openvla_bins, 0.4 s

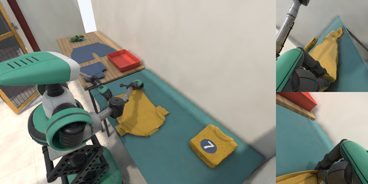R 5 -40 1376, 25 48 84, 24 -87 43, 0, tips 13 42 124, 21 48 125, 5 52 127, -12 47 122, -28 49 109. L -256 68 1258, 46 81 36, -50 -9 86, 0, tips 15 -40 125, 22 -51 126, 6 -49 127, -12 -47 122, -28 -49 109. Base. Camera 1717, -2 -75 -66

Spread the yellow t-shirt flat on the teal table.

127 130 129 128 128 128 0 128 128 128 128 128 128 128 128 128 128 128 128 128 128 128 127 130 128 128 128 128 0 128 128 128 128 128 128 128 128 128 128 128 128 128 128 128 128 128 128
